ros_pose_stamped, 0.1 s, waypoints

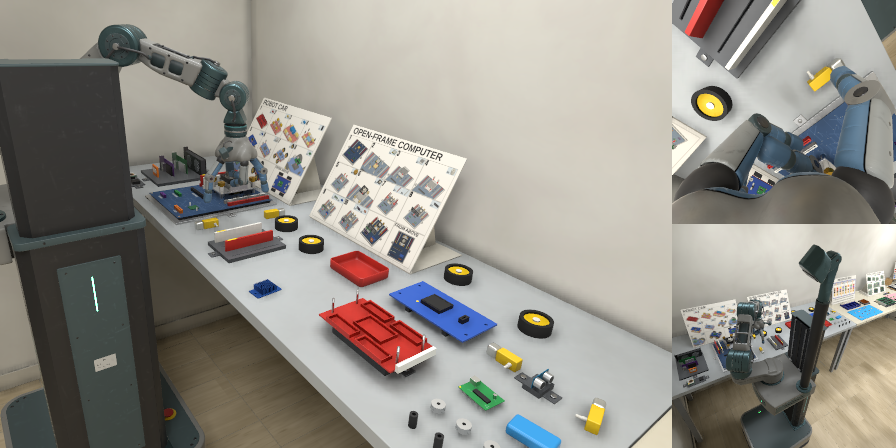R -53 -420 94, 0 0 -100, 100 1 0, 0, tips 0 20 131, 87 0 157, 0 -19 97, -87 0 158. Base. Camera -1248 165 558, 73 -57 -39, -60 -80 5
pose: {position: {x: -0.0532, y: -0.4204, z: 0.0944}, orientation: {x: 0.705, y: 0.709, z: 0.001, w: 0.000}}
gripper: {position: 0.0000}
thumb: {thumb_x: 0.0000, thumb_y: 0.0196, thumb_z: 0.1308}
index: {index_x: 0.0868, index_y: 0.0000, index_z: 0.1574}
middle: {middle_x: 0.0000, middle_y: -0.0193, middle_z: 0.0968}
ring: {ring_x: -0.0870, ring_y: 0.0000, ring_z: 0.1577}
base: {forward: 0.0000, left: 0.0000, turn_left: 0.000}

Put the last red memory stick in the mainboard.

pose: {position: {x: -0.1139, y: -0.4026, z: 0.0923}, orientation: {x: 0.707, y: 0.708, z: 0.001, w: 0.001}}
thumb: {thumb_x: 0.0000, thumb_y: 0.0271, thumb_z: 0.1230}
index: {index_x: 0.0869, index_y: 0.0000, index_z: 0.1573}
middle: {middle_x: 0.0000, middle_y: -0.0239, middle_z: 0.0997}
ring: {ring_x: -0.0869, ring_y: 0.0000, ring_z: 0.1582}
base: {forward: 0.0009, left: 0.0000, turn_left: -0.001}
